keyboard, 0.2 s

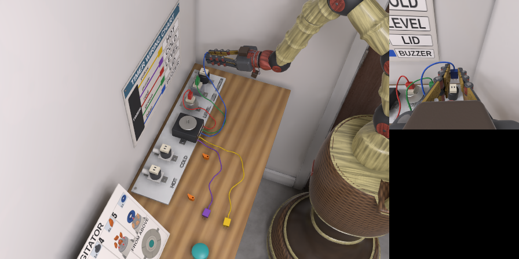R 69 1217 1202, -87 30 39, 39 -7 92, 21. Camera 1385, 0 82 57, 100 0 0

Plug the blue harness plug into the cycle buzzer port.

> a9 f24 w8 k3 q1 j3 x21
